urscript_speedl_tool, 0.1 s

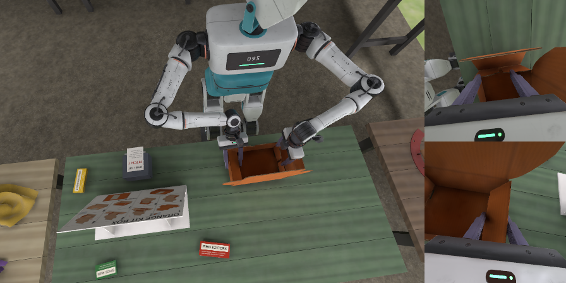R 115 1013 264, 9 84 -53, -99 0 -17, 55. L 337 964 302, -1 100 -1, 14 -1 -99, 84. Base. Camera 1053, 1 94 35, 100 -1 0

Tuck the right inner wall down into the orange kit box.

speedl(in_tool([0.003, 0.034, -0.002, -0.04, -0.03, 0.05]), a=5) # right
rq_move(226) # right
speedl(in_tool([0.000, 0.000, 0.000, 0.00, 0.00, 0.00]), a=5) # left
rq_move(88) # left
set_base([0.000, 0.000, 0.00])
